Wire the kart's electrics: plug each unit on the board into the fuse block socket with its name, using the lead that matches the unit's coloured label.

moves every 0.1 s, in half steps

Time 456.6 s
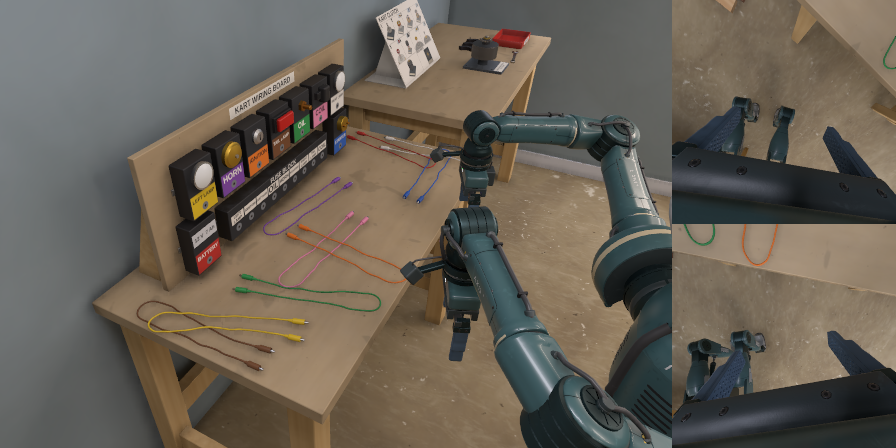C536 R573674498500600500509500600110e647630504 L548668402500600500509500600110e561625329

hold
R500498500 L500496500
R500490500e500490500 L500490500e500490500
R500478500e500476500 L500478500e500476500
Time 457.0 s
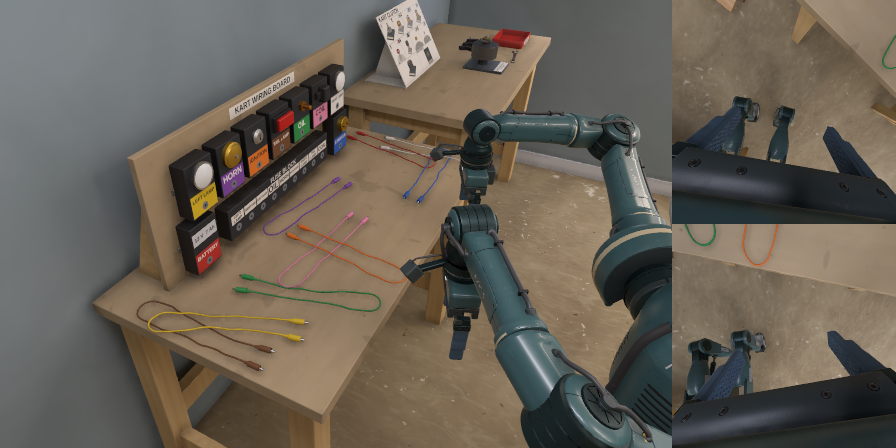C536 R573673498500600500509500600110e647629504 L548667402500600500509500600110e561624329

R500466500e500464500 L500466500e500464500
R500456500e500458500 L500458500e500458500
R500448500e499454499 L500448500e501454501
R500446500e500452497 L500446500e501454501
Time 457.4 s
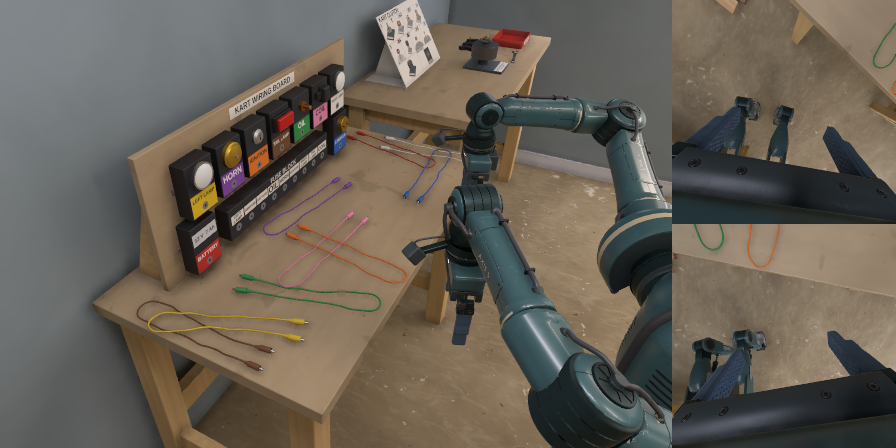C536 R573663498500600500509500600110e647620504 L548657402500600501509499600110e561616329

R500452500e500454500 L500452500e501456501
R500458500e500456500 L500458500e500458500
R500458500e500458500 L500458500e500458500
R500460500e500460500 L500460500e500460500
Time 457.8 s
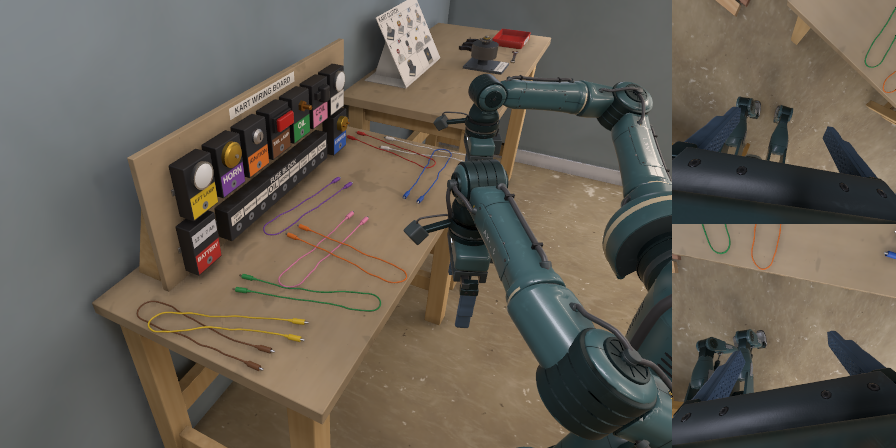C536 R573654498500600500509500600110e647611504 L548648402500600501509500600110e561607329

R500462500e500460500 L500462500e500460500
R500460500e500460500 L500460500e500458500
R500458500e500460500 L500460500e500458500
R500460500e500460500 L500460500e500460500
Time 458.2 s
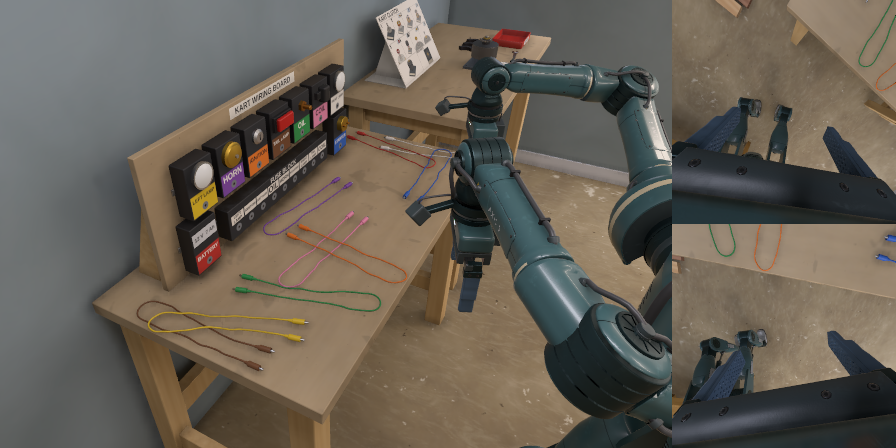C536 R573645498500600500509500600110e647603504 L548639402500600500509500600110e561598329

R500460500e500460500 L500460500e500460500
R500462500e500460500 L500462500e499460499
R500458500e500458500 L500458500e500458500
R500458500e500458500 L500458500e500458500
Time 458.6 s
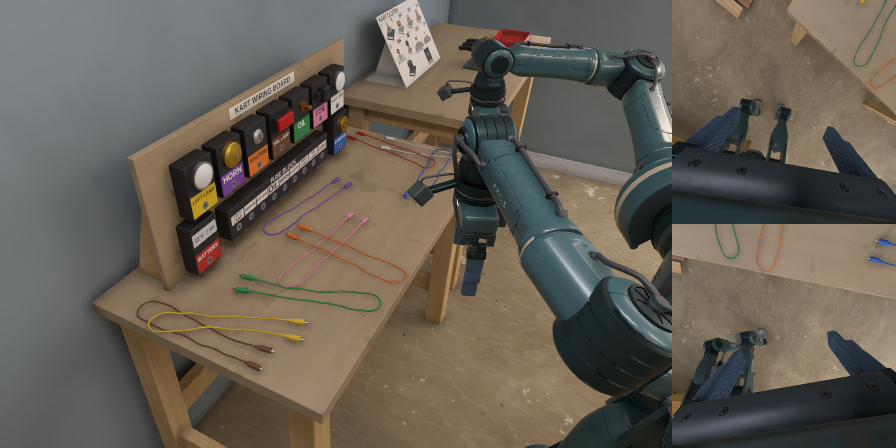C536 R573637498500600500509500600110e647594504 L548631402500600500509500600110e561589329

R500456500e500458500 L500458500e500458500
R500460500e500458500 L500460500e500460500
R500462500e500460500 L500460500e500460500
R500462500e500462500 L500462500e500460500
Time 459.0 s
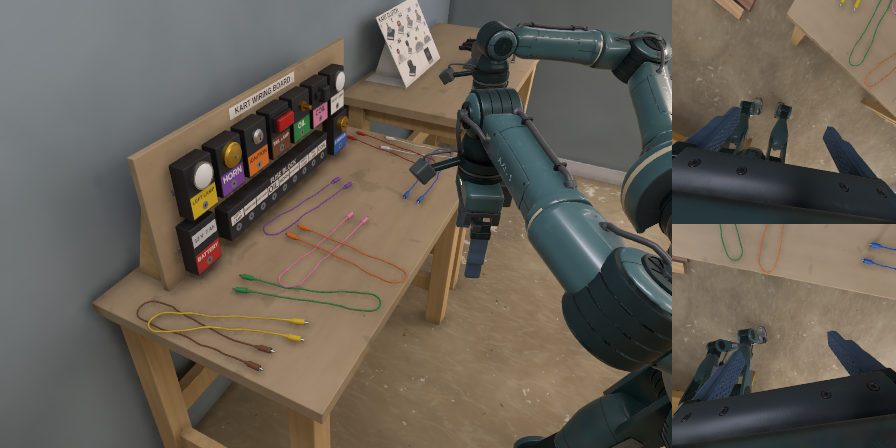C536 R573628498500600500509500600110e647585504 L548622402500600500509500600110e561581329

R500464500e500464503 L500464500e499462499
R500472500e500466503 L500472500e496464498
R500484500e500478503 L500484500e497478497
hold
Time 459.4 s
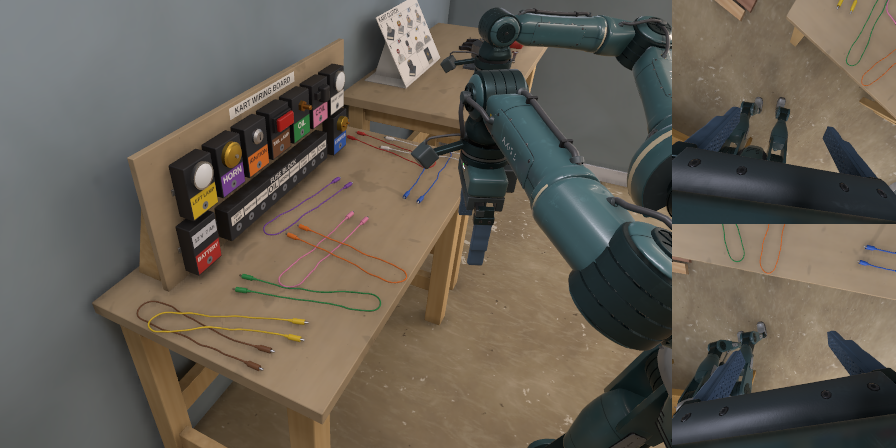C536 R574623498500600500509500600110e647579504 L548618402500600500509500600110e561574329

hold
hold
hold
hold
R500500500
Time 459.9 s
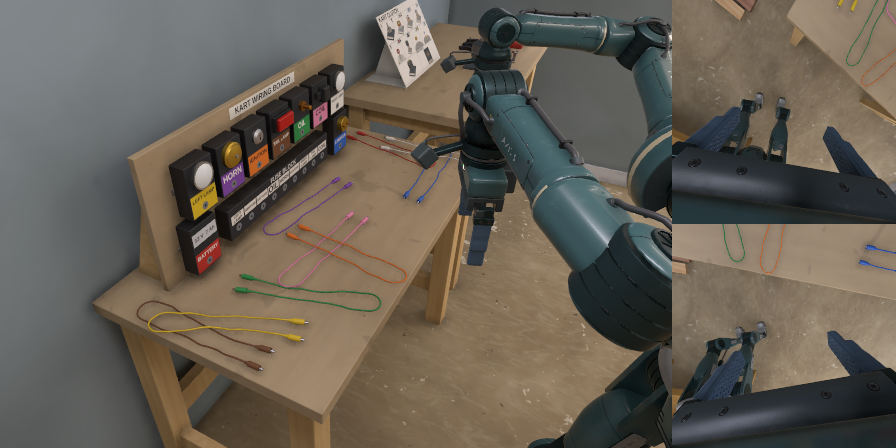C536 R573623498500600500509500600110e647579504 L548618402500600501509499600110e561574329

R496506501500500503500
R491516503498498507500
R482528501497496514500e504548516
R470538495495492518500e501570521
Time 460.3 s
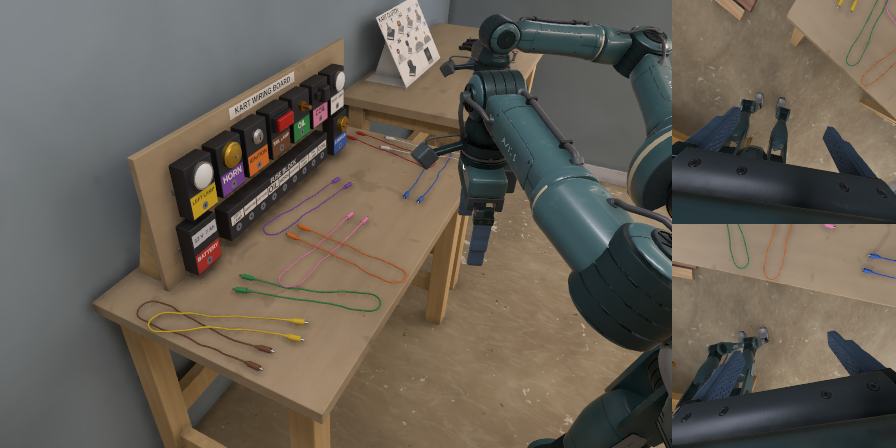C536 R571628499493600499507502600110e648583506 L548618402500600501509499600110e561574329

R455546485495488524500e489582521
R441546470496484528500e482594519
R428540453496480531500e466598513
R420528435496478534500e455592507
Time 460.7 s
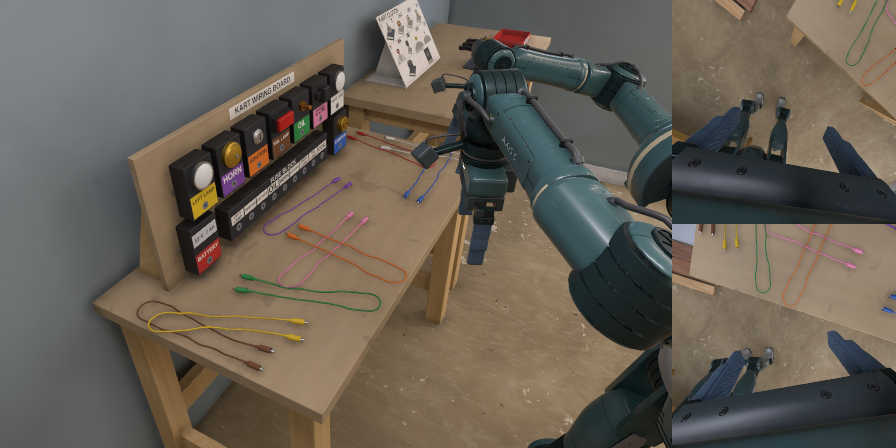C536 R558637492474596494494505600110e644602510 L548617402500600501509500600110e561574329

R417516424499476534500e445582500
R422500420500476533500e442564494
R432488424501480530500e445546491
R451488439499484523500e459530492
